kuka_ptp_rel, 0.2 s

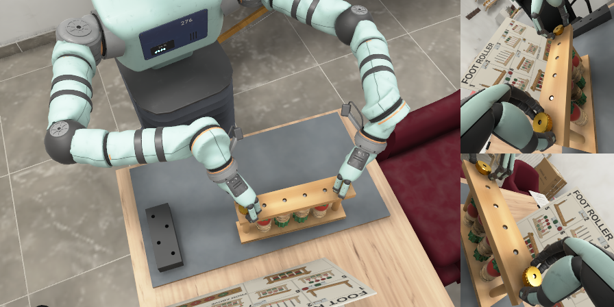R joints 101 46 -71 91 89 -85 82, 628 -43 168, -1 0 -100, 97 23 -1, 31, tips 11 17 104, 18 62 105, 3 61 105. L joints 91 54 -57 64 125 -80 -8, 678 183 166, -1 1 -100, -53 85 1, 30, tips 13 -19 104, 18 -60 105, 3 -62 105. Torso joints 153. Camera 990 -202 1077, -47 18 -86, 43 90 -5

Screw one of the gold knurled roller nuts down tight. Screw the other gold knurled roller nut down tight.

R: PTP_REL {A1 -4.85, A2 0.79, A3 6.32, A4 -3.88, A5 7.53, A6 8.54, A7 -32.95}
R: GRIP(32.4)
R: SET_middle({middle_x 0.0, middle_y 1.3, middle_z 0.0})
L: PTP_REL {A1 2.47, A2 4.58, A3 -7.44, A4 10.28, A5 -13.47, A6 9.38, A7 25.01}
L: GRIP(31.0)
L: SET_index({index_x -0.3, index_y -1.4, index_z 0.0})
